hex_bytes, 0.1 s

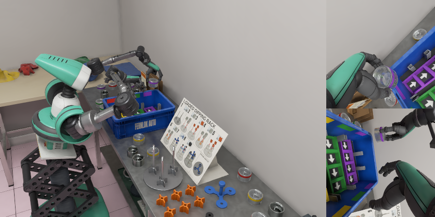R -134 814 1653, 54 80 -24, 51 -9 85, 75, tips 15 2 124, 24 92 126, 6 92 125, -10 40 66, -21 39 59. L -56 828 1884, -11 99 2, -96 -10 -27, 60, tips 16 -11 125, 24 -86 126, 6 -86 126, -10 -42 56, -22 -42 51. Base. Camera 1059, 1 49 87, 100 -1 0

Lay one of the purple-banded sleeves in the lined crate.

8A08297F57AB6F877E39F8008008008008008008008008008008008008008008008D57927A17B57D080186C800800800800800800800800800800800800800800800800800800
